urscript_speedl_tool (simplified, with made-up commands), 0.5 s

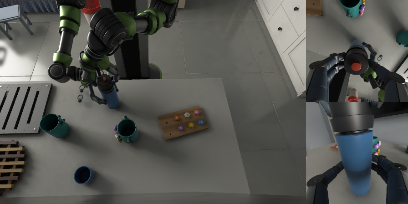R -177 660 366, 77 17 -62, -63 0 -78, 54, tips 0 -35 145, 12 36 146, -12 36 146. L -177 551 363, 1 100 1, -96 1 -29, 46, tips 0 31 145, 12 -32 146, -12 -32 146. Base. Camera 1501, 1 89 45, 100 -2 0

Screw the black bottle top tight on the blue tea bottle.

right: speedl(in_tool([0.000, 0.000, 0.000, 0.00, 0.00, 0.00]), a=5)
right: rq_move(176)
right: set_thumb([0.000, 0.000, 0.000])
right: set_index([0.000, 0.000, 0.000])
right: set_middle([0.000, 0.000, 0.000])
left: speedl(in_tool([-0.001, 0.002, 0.000, -0.01, 0.01, 1.18]), a=5)
left: rq_move(161)
left: set_thumb([0.000, 0.036, 0.009])
left: set_index([0.000, -0.030, 0.005])
left: set_middle([0.000, -0.030, 0.005])
set_base([0.000, 0.000, 0.000])
